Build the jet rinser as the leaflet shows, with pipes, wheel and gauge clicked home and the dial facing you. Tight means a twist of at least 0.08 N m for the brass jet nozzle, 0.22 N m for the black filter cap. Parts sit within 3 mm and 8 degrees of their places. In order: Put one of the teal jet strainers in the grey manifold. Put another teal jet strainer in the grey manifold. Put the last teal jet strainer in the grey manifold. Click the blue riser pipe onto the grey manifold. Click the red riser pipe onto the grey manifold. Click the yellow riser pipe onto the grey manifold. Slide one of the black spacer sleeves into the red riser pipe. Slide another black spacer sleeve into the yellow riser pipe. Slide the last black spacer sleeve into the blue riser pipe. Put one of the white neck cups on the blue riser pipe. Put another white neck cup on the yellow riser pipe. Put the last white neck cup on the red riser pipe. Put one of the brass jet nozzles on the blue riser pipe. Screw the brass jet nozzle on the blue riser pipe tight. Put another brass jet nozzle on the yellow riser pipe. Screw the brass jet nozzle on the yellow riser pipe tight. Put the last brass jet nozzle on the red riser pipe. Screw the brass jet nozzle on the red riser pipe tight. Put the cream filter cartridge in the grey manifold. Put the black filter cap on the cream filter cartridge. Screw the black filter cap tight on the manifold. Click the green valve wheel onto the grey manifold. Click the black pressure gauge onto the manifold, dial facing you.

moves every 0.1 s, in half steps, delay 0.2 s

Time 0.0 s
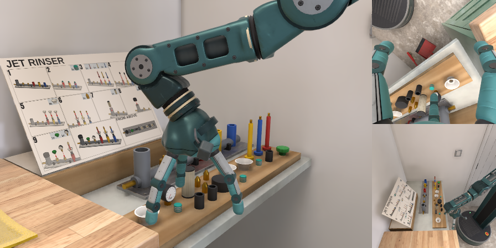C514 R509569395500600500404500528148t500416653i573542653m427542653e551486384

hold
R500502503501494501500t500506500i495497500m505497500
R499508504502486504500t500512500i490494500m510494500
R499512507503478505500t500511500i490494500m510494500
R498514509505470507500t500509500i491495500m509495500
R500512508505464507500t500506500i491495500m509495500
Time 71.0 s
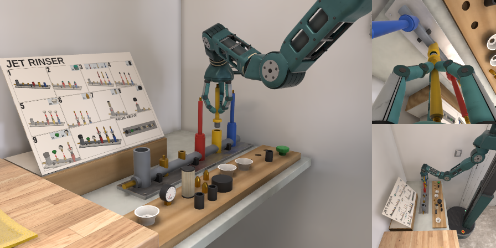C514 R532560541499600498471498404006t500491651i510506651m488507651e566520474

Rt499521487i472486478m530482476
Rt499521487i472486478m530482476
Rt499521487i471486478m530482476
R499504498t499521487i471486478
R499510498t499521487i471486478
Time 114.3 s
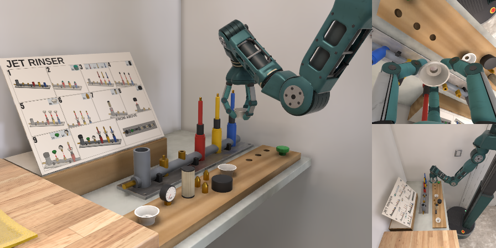C514 R548554518501600498444498417027t500478651i519511651m482511650e573529463

R496450589499500498500
R496454592
R498458593500500500500t500504499i494496497m506496498
R496468595500500500500t500505499i492495496m507495497
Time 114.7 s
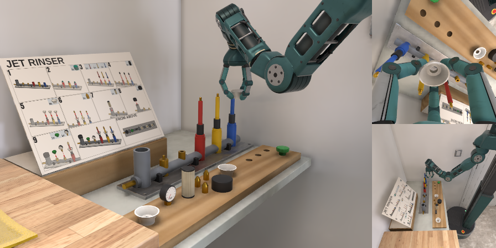C514 R547543536502600496445498417027t500478651i519511651m482511651e567518479

R498480591499500498500m507495497
R497500571t500505498m507495497
R497518547i493495496m507495497
R498526520501500502500
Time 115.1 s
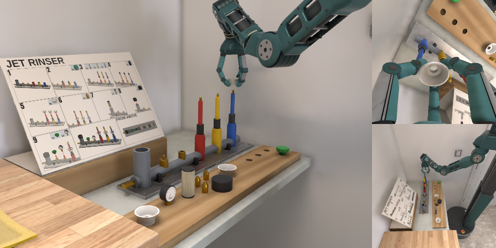C514 R547538555503600494444497417027t500478651i519511651m482511651e565503491

R500518506
R500510500t500502499i496497498m503497499
R500504500i496497498
Ri496497498m503497498
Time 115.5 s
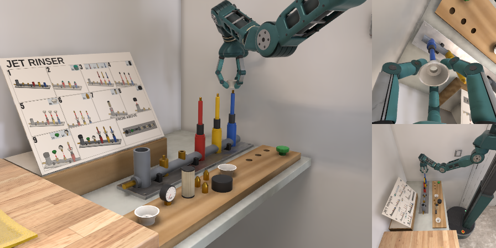C514 R546542559502600494444497417027t500478651i519511651m482511651e566503492

Ri496496498m503497498
Ri496496498m503497498
R500502497503500503500i496496498m503497498
R500506497505500506500i496496498m503497498
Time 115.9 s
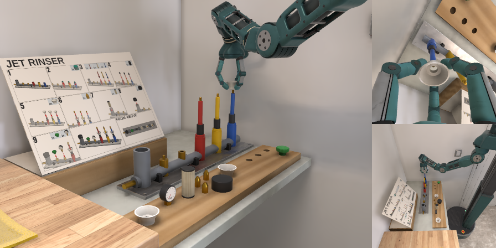C514 R546542559502600495445497417028t500477651i519511651m481511651e566503492

R502512499i496496498m503497499
R500516500i496496498m503497499
R500518500i496496498m503497499
R500522500i496496498m504496498
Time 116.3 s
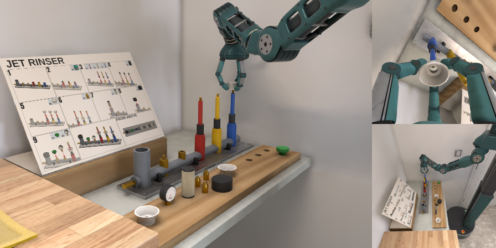C514 R546543559500600497445497417028t500477651i519511651m481511651e567505491

R500530500i496496498m503496498
R500542500501500502500i496496498m503496498
R500556500i496496498m503497499
R500562500i496496498m503497499
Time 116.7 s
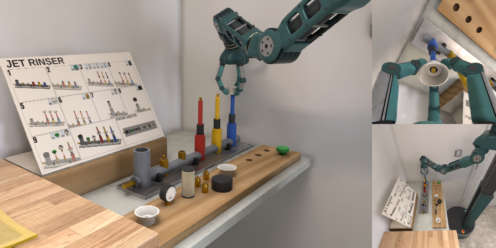C514 R546549559500600497445497417028t500477651i519511651m481511651e568507489

R500560500i496496498m503496499
R500550500i496496498m503496498
R500534500500500500500i496496498m503496498
R502520499i496496498m503496498
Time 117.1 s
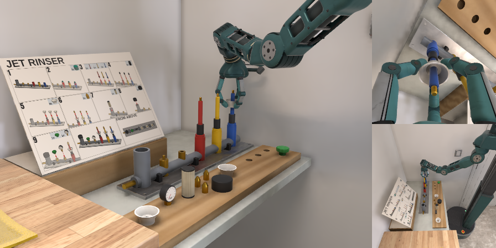C514 R546561559499600497445497417028t500477651i519511651m481511651e568509488

Ri496496498m503496498
R500502500i496496498m503496499
Ri496496498m503496499
Ri496496498m503496499
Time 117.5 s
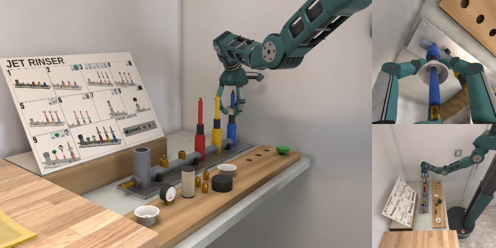C514 R546565559499600497445497417028t500477651i519511651m481511651e569510488

Ri497497499m502497499
Rt500501500i499499500m501499500
Rt500499500i501500500m499500500
Rt500498500i501501500m499501500
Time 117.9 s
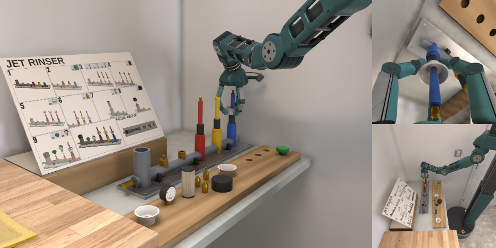C514 R546565559499600497445497417028t500477651i519511651m481511651e568510488

Rt500498500i502501500m498501500
Rt500497500i502501500m498501500
Rt500494500i505503500m494504500
Rt500488501i511506501m489507501
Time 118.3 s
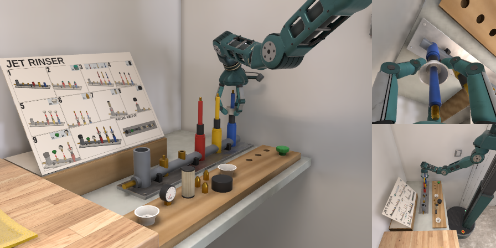C514 R546565559499600497445497417032t500475651i521512651m480512652e568510488

Rt500487501i512507501m487507501
hold
Ri506503500
Rt500498500
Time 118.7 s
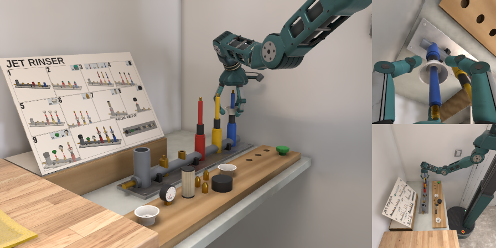C514 R546565559499600497445497417057t500462652i531518652m469518653e568510488

hold
Rm499501500
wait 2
R500496500
R500484500e500484500
R500468500e500466500
